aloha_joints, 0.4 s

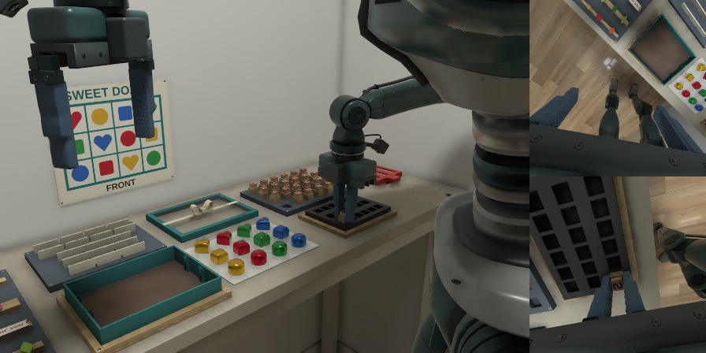R joints -30 56 -10 126 40 -78 -26, 225 -327 36, 0 0 -100, -87 49 0, 17. L joints 88 47 -83 120 -89 95 -107, 384 162 295, 0 0 -100, 0 -100 0, 110. Torso joints 508. Base. Camera 91 515 398, 32 -89 -32, -94 -34 -1
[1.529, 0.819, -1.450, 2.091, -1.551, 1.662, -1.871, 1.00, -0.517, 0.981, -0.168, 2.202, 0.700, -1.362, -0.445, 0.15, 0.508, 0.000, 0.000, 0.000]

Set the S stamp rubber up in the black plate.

[1.529, 0.819, -1.450, 2.091, -1.551, 1.662, -1.871, 1.00, -0.526, 0.979, -0.166, 2.199, 0.694, -1.345, -0.448, 0.29, 0.508, 0.000, 0.000, 0.000]
